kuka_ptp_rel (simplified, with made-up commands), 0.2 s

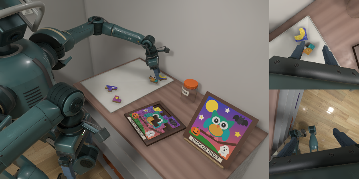R joints 117 58 -95 122 -68 97 -115, 354 -219 251, 0 0 -100, 0 -100 0, 110. L joints 86 77 -98 84 -94 60 12, 497 515 65, 31 2 -95, 7 -100 0, 55. Torso joints 296. Base. Camera 566 -532 756, -15 78 -61, 98 20 1

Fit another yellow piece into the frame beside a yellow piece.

L: PTP_REL {A1 -0.62, A2 -0.37, A3 0.18, A4 -2.39, A5 -3.27, A6 -0.67, A7 10.61}
